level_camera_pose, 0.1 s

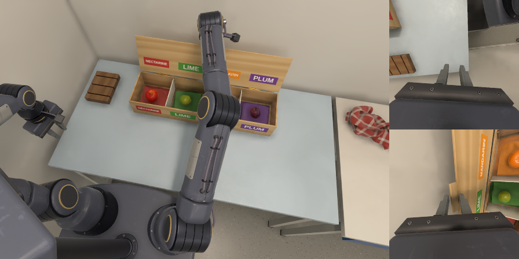R 72 711 730, 10 85 51, -17 52 -84, 25. L -484 761 355, 1 100 0, -39 0 -92, 26. Base. Camera 1003, 0 90 43, 100 0 0
R518678432510585551483552416025 L379690339501600500461500408026 B500500500

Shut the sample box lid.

R518679433
